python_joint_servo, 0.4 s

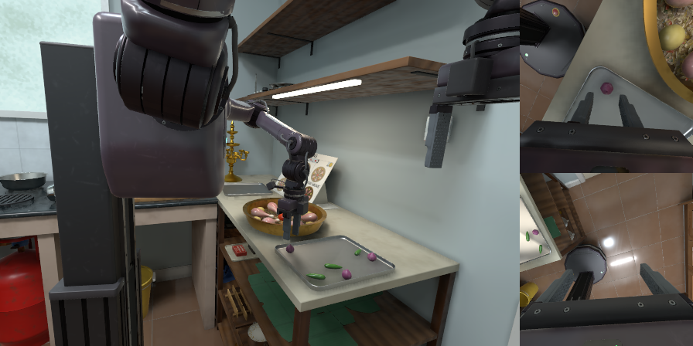R joints -13 139 28 113 -72 45 139, 421 -291 374, 0 0 -100, 0 -100 0, 110. L joints 89 54 -112 121 -71 -12 106, 364 205 70, 0 0 -100, 76 65 0, 42. Torso joints 779. Base. Camera 120 -542 410, 17 97 -19, 99 -16 5
right.servo_j([-0.235, 2.431, 0.484, 1.979, -1.264, 0.792, 2.432])
right.gripper.move(0.110)
left.servo_j([1.552, 0.940, -1.946, 2.115, -1.238, -0.214, 1.843])
left.gripper.move(0.042)
torso.move(0.779)
base.move(0.000, 0.000, 0.000)

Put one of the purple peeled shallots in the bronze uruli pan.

left.servo_j([1.540, 0.940, -1.951, 2.103, -1.226, -0.223, 1.831])
